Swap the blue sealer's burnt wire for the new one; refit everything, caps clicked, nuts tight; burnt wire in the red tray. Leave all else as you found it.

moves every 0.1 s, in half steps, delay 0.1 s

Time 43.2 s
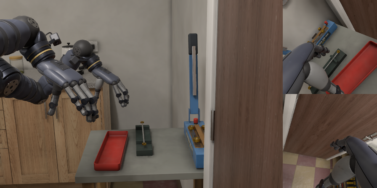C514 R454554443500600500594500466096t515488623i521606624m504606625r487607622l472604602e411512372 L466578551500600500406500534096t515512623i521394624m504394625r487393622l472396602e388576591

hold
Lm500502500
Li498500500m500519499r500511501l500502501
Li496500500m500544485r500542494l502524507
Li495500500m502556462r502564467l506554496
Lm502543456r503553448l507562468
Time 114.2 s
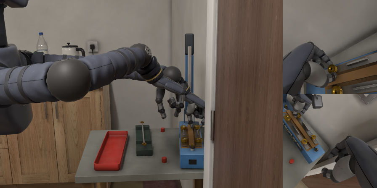C514 R519576505500600501595500532015t515526624i515568625m507543574r490541566l479539560e458530425 L551606561496600499402496481008t513470624i515437625m507456569r490460561l479460555e457552599

L498494499501432498500i502513496m500500497r500499497l500499498
L498494499501470498500
L498494499500492500500
Lm500500497r500499498l500499498
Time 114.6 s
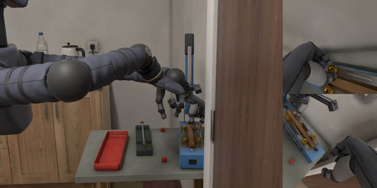C514 R519576505500600501595500532015t515526624i515568625m507543574r490541566l479539560e458530425 L551605561497600498417497445008t514469624i515437625m507456566r490459558l478459553e459551587

hold
hold
L500500500t503486496m500499499r499499499
L497504501
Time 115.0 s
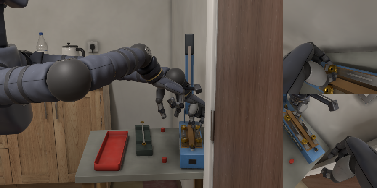C514 R519576505500600501595500532015t515526624i515568625m507543574r490541566l479539560e458530425 L551605561497600498417496444008t514470624i516437625m507456563r490459556l478458551e459551586

L497504501
hold
hold
Lt502489497i501510497r500499500
Lt501496499i500503499
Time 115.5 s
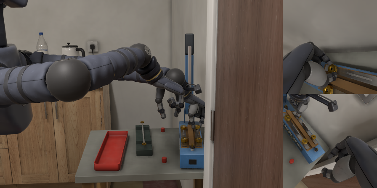C514 R519576505500600501595500532015t515526624i515568625m507543574r490541566l479539560e458530425 L551606561497600498417497444008t515469624i516437625m507455563r490458556l478458551e459552586

Lt500501500i500499500r500501500
Lt500502500i500498500r500501500
L500502500t500504500i500497500
Lt500504500i500497500
Lt500504500
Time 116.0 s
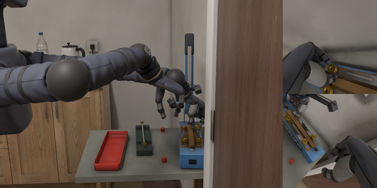C514 R519576505500600501595500532015t515526624i515568625m507543574r490541566l479539560e458530425 L550606561497600498417496444012t515472624i515434626m507455563r490458556l478458551e459552586

Lt500504500
L500500500500506500500
L500500500500540500500t500503500
L500498500500574500500e491498577
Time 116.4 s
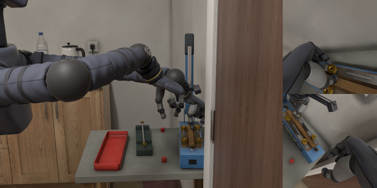C514 R519576505500600501595500532015t515526624i515568625m507543574r490541566l479539560e458530425 L551606561497600498414496450016t514475624i515432626m507455563r490458556l478458551e459552586

L499498502500588500500
L499498502500590500500t500500501m500500501r500500501l500500501
L500500500498586499500t500499501m500501505r500500503
L502500501498580499500t500498500m500501506r500501504l501502505
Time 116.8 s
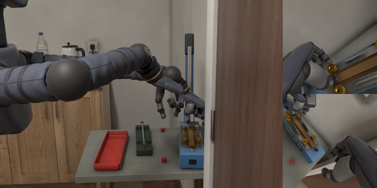C514 R519575505500600501595500532015t515526624i515568625m507543574r490541566l479539560e458530425 L550606561496600501401496512018t515477624i515432626m507455563r490458557l478458552e457553600

L500502500499556497500m500500506r500501507l500501503
L500502500499524497500m500500506
L499502502500506500500r500500504l500500502
L500502500r500500502
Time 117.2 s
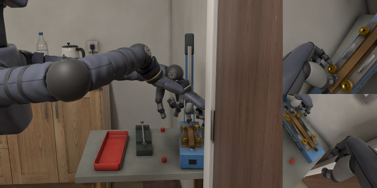C514 R519576505500600501595500532015t515526624i515568625m507543574r490541566l479539560e458530425 L550606561497600501410497544016t515475624i515432626m507456571r490460564l478460555e456556600

Lm499500502
Li500502500m499500502r500500502l501501503
Lt500496500i500506500
Lm500500501r500500501
Lt500495500i500506500
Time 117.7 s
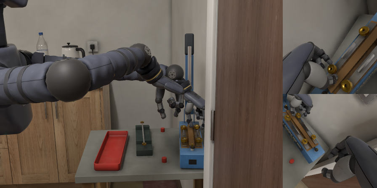C514 R519576505500600501595500532015t515526624i515568625m507543574r490541566l479539560e458530425 L550606561497600501410497544015t515475624i515433626m506456574r490460566l479461559e456556600

Lt501495500i500502499
Li500501499
Lt501497499i501506498
Lt501493498i502512497m500500498r500500498l500500499
Lt501488496i502517495m500500497r500500497l500500497
